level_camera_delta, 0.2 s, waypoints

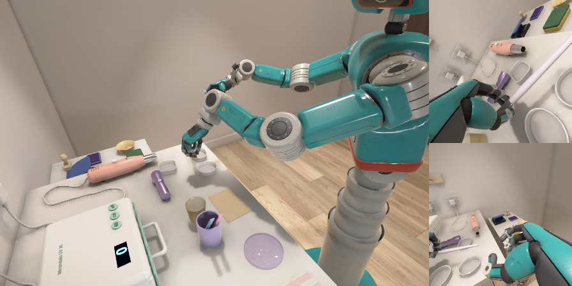R -25 301 773, -30 50 -81, -94 0 35, 13, tips 11 15 72, 11 47 73, 4 29 50, -7 26 44, -14 26 39. L -84 381 572, -1 100 1, 96 1 27, 9, tips 10 -21 82, 16 -39 83, 4 -40 83, -6 -26 39, -14 -26 36. Camera 459, -3 52 85, 100 6 0

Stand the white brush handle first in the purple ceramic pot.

R500500500500500500499t500500500i499500500m500500500r500500500l500500501 L506463469470514504491t501492498i500504498m500504499r500500500l500500500
